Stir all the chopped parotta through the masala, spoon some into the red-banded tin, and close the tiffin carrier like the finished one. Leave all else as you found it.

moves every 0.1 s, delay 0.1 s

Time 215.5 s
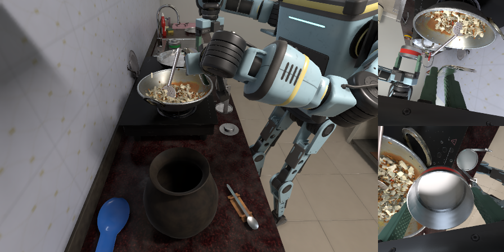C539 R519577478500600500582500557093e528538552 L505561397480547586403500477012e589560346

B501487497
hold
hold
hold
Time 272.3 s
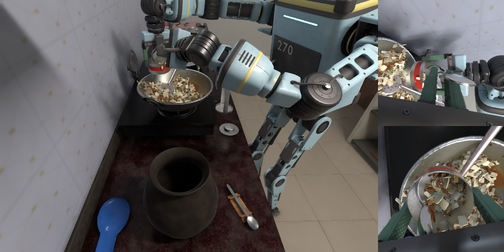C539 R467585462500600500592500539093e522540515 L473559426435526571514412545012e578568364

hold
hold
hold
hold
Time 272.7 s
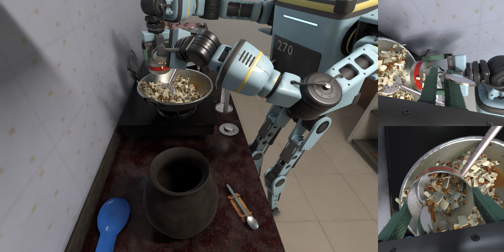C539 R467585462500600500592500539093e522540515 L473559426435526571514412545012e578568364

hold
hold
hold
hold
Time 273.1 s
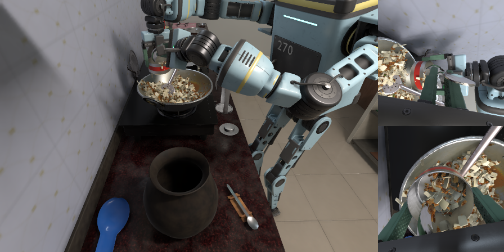C539 R467585462500600500592500539093e522540515 L473559426435526571514412545012e578568364

hold
hold
hold
hold
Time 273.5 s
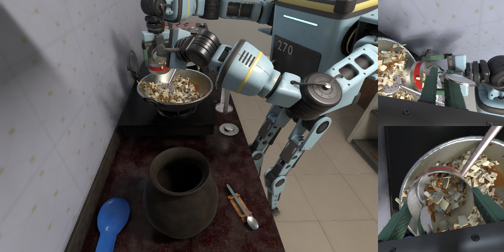C539 R467585462500600500592500539093e522540515 L473559426435526571514412545012e578568364

hold
hold
hold
hold
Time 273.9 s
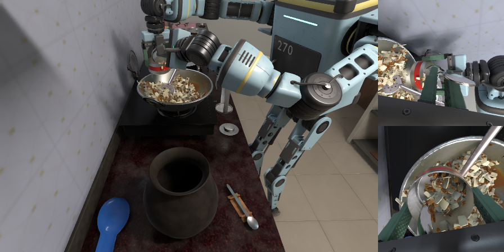C539 R467585462500600500592500539093e522540515 L473559426435526571514412545012e578568364

hold
hold
hold
hold
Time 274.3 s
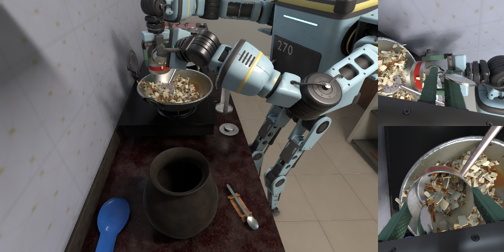C539 R467585462500600500592500539093e522540515 L473559426435526571514412545012e578568364

hold
hold
hold
hold
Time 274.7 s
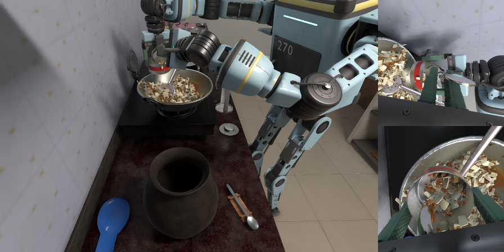C539 R467585462500600500592500539093e522540515 L473559426435526571514412545012e578568364

hold
hold
hold
hold
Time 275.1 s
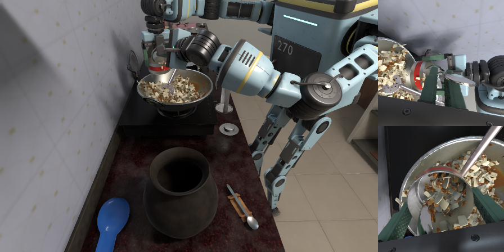C539 R467585462500600500592500539093e522540515 L473559426435526571514412545012e578568364

hold
hold
hold
hold
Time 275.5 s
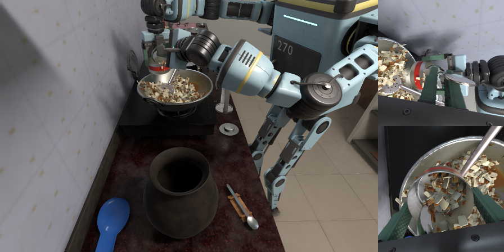C539 R467585462500600500592500539093e522540515 L473559426435526571514412545012e578568364

hold
hold
hold
hold
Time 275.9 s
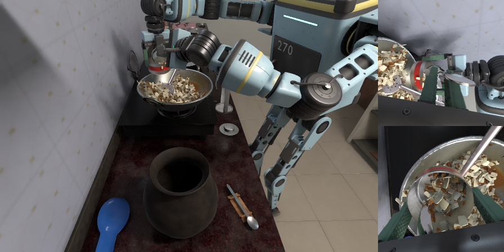C539 R467585462500600500592500539093e522540515 L473559426435526571514412545012e578568364

hold
hold
hold
hold
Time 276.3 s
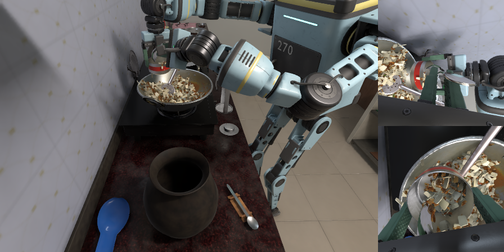C539 R467585462500600500592500539093e522540515 L473559426435526571514412545012e578568364

hold
hold
hold
hold
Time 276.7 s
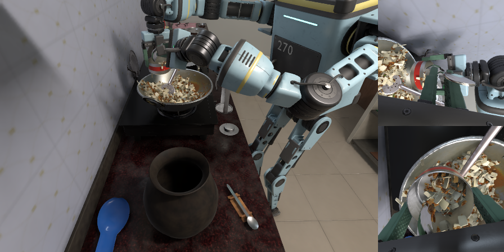C539 R467585462500600500592500539093e522540515 L473559426435526571514412545012e578568364

hold
hold
hold
hold
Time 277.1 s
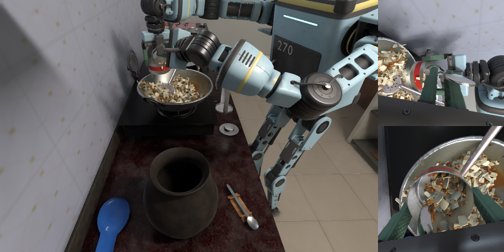C539 R467585462500600500592500539093e522540515 L473559426435526571514412545012e578568364

hold
hold
hold
hold
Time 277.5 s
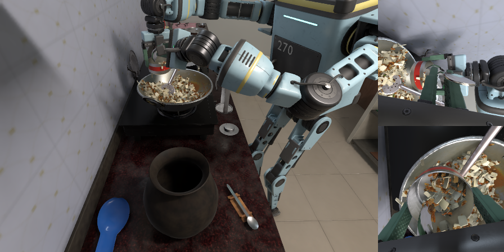C539 R467585462500600500592500539093e522540515 L473559426435526571514412545012e578568364

hold
hold
hold
hold
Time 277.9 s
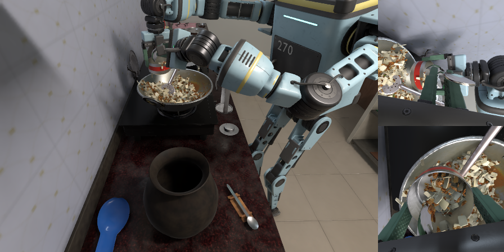C539 R467585462500600500592500539093e522540515 L473559426435526571514412545012e578568364

hold
hold
hold
hold
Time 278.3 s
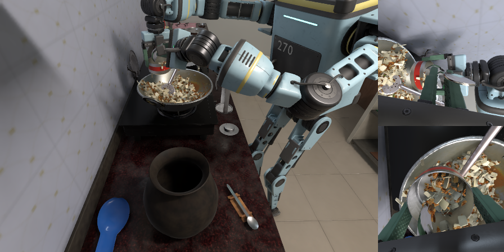C539 R467585462500600500592500539093e522540515 L473559426435526571514412545012e578568364

hold
hold
hold
hold
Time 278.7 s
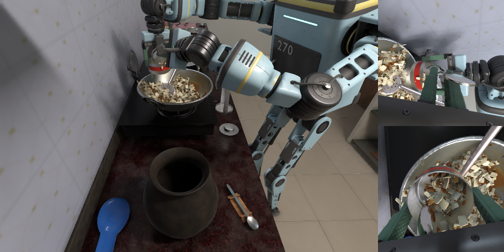C539 R467585462500600500592500539093e522540515 L473559426435526571514412545012e578568364

hold
hold
hold
hold
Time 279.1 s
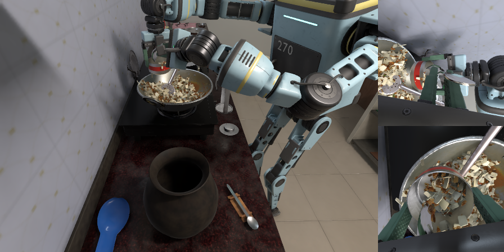C539 R467585462500600500592500539093e522540515 L473559426435526571514412545012e578568364

hold
hold
hold
hold
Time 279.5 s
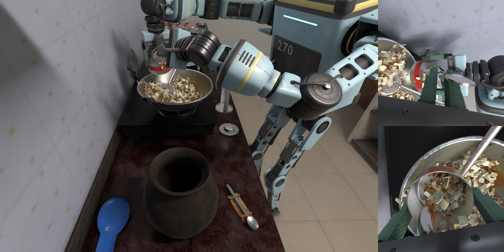C539 R467585462500600500592500539093e522540515 L473559426435526571514412545012e578568364

hold
hold
L501500500502499498500
L502501499504498495500
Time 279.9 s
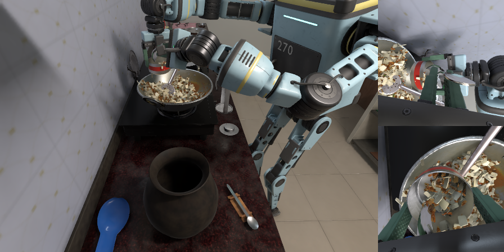C539 R467585462500600500592500539093e522540515 L473559426435526571514412545012e578568364

L502501498506496491500
L503501497509495487500
L504502497511493482500
L505503496513492479500
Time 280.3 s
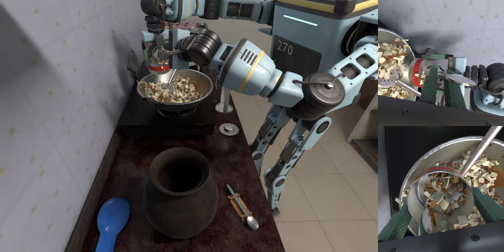C539 R467585462500600500592500539093e522540515 L474560425434528570500407537012e579567362

L506503495515491478500
L507504493515491477500
L510504490515492476500e505490490
L512504486515492475500
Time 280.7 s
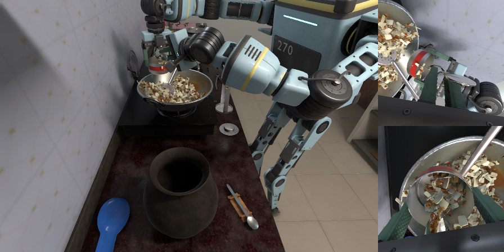C539 R467585462500600500592500539093e522540515 L476562423436535568465408514012e580564360

L513505484514493475500
L513504484513493475500
L512503482512493474500
L512501480510492473500
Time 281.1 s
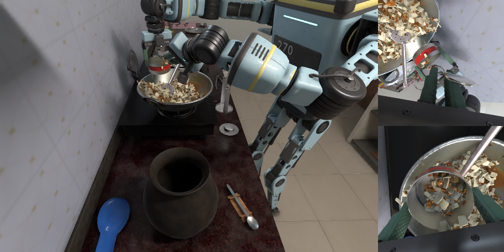C539 R467585461500600500592500539093e522540515 L482563417443543570432427490012e583561355

L512499480508492473500
L511497480505493473500
L509499480498493474500
L507501482490494476500
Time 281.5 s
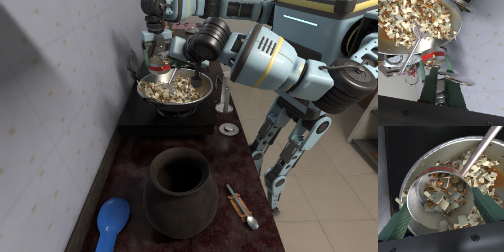C539 R467585461500600500592500539093e522540515 L487563408455555570411463473012e584554354

L505503484482495479500
L503504485477497482500
L503503485477498484500
L503502486479498485500
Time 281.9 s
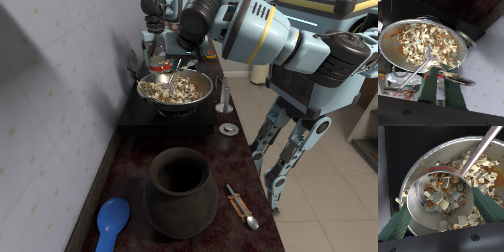C539 R467585461500600500592500539093e522540515 L490565400474582551405487472012e577540362

L503504488482498487500
L502508492486499490500
L502517497492500495500
L501526502
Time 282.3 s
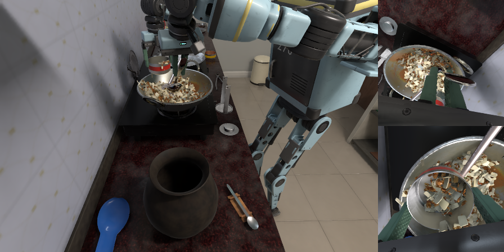C539 R467585462500600500592500539093e522540515 L491567395491596526404499471012e570532377

L502530507501500500500
L503530513503500501500
L503528516505500501500
L504528518506500501500
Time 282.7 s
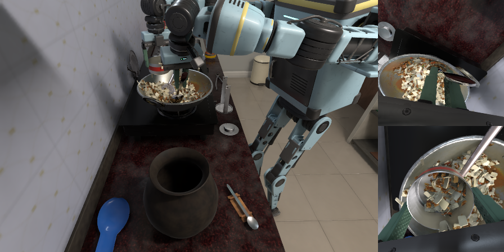C539 R467585461500600500592500539093e522540515 L492579398492596525404500471012e571539373

L505526520507501502500
L506524522509502503500
L507521527513503503500
L507520531516504503500
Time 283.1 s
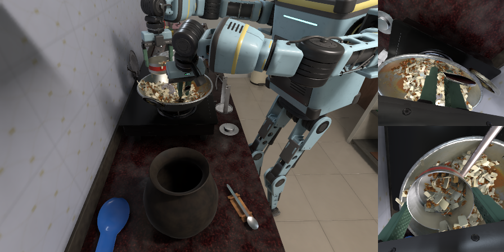C539 R467585462500600500592500539093e522540515 L494591407489593536404500472013e573548368

L505519530517506504500
L502518527517507504500
L499516525516507503500
L497512525514506502500
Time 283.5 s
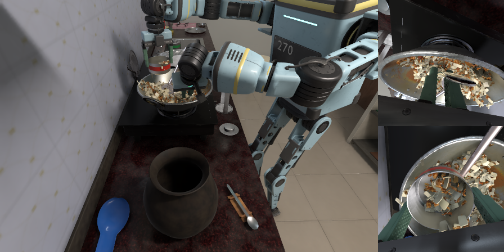C539 R467585461500600500592500539093e522540515 L496600420488581558402500480013e575560366

L496506526512505502500
L497500525510503502500
L499494517511501501500
L500490507513500501500
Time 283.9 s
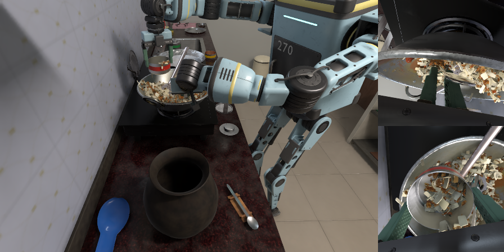C539 R467585462500600500592500539093e522540515 L494603431491568572401500487013e573567371

L501488493514499502500
L501486481515498502500
L501486474514497502500
L501486473513496502500
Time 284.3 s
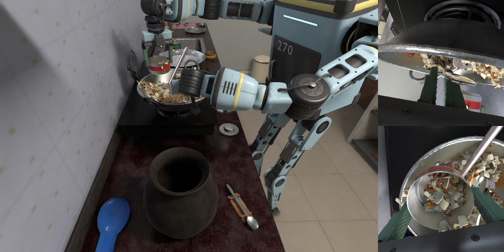C539 R467585462500600500592500539093e522540515 L494598429488552585401500486013e576572369

L500485473513496502500
L499484474512495502500
L496480476508493501500
L494475478505492501500
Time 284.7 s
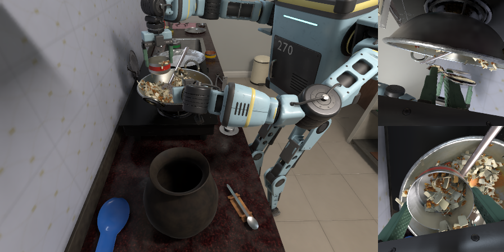C539 R467585462500600500592500539093e522540515 L494591417480534592402500479013e582576363

L491471480503491501500
L490472482501490500500
L491476485501492500500e505487489
L494482489501494500500
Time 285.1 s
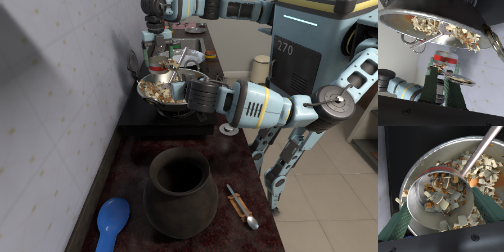C539 R467585462500600500592500539093e522540515 L491579408468530590406500466013e585573357

L497491494
L499496498500499501500
hold
hold
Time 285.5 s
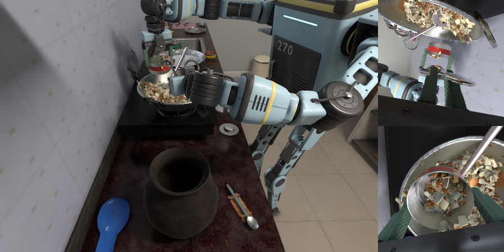C539 R467585461500600500592500539093e522540515 L489574404463529588408500461013e586570355

hold
hold
hold
hold
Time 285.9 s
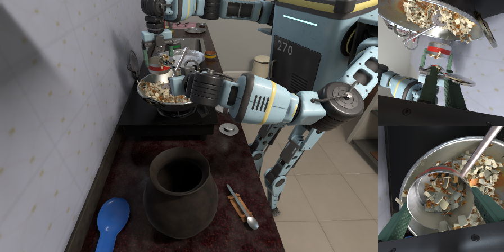C539 R467585461500600500592500539093e522540515 L489574404462529588408500461013e586570355

hold
hold
hold
L502499500498498498500
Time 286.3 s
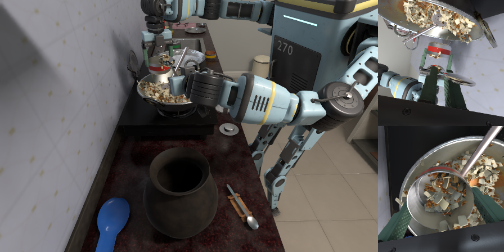C539 R467585462500600500592500539093e522540515 L489574404462529588408500461013e586570355

L504498501496497496500
L507496501492495494500
L510496500489493492500
L513495500486491489500
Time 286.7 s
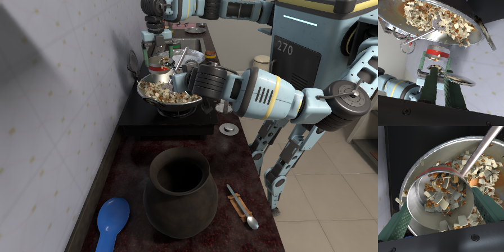C539 R467585461500600500592500539093e522540515 L491574405460537584410502456013e588567352

L516495500483490486500
L518493500480488484500
L519493499480487484500
L520492499479487483500
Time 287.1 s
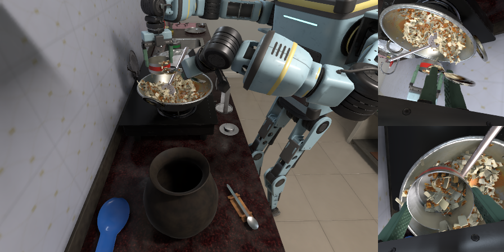C539 R467585461500600500592500539093e522540515 L497571405459565564419507442013e591553346

L520491499480487483500
L519491499481488485500
L518492498482489486500
L515496499486491489500
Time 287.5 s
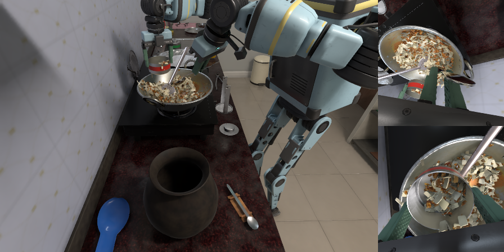C539 R467585462500600500592500539093e522540515 L506568405469589533434505425013e588536350

L511502500490493492500
L505514501494496495500
L499524502
L494529505501500501500
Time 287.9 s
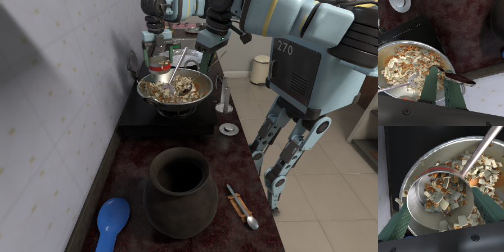C539 R467585462500600500592500539093e522540515 L511569405479597514443500418013e585530355

L491528507503500504500
L489528509504500505500
L487528510504500506500
L483525513506501508500
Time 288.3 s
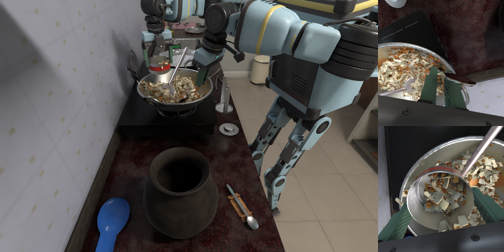C539 R467585461500600500592500539093e522540515 L507582407475595517443500418013e584537355

L480522515508501510500
L478519516509500512500e499517500
L478518517509500514500
L481516515510500515500
